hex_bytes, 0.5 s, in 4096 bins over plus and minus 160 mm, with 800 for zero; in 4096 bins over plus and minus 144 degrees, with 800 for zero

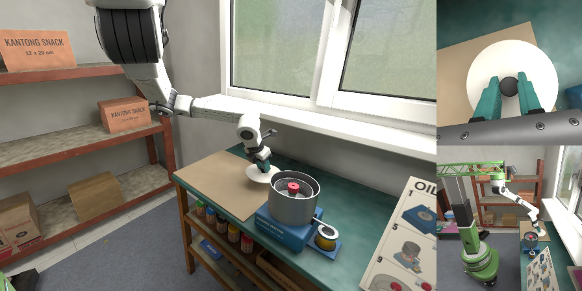R 180 463 746, 36 89 28, 61 0 -79, 27. Base. Camera 562, -1 43 90, 100 2 0

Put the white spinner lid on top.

869808728800800800FFF800800800
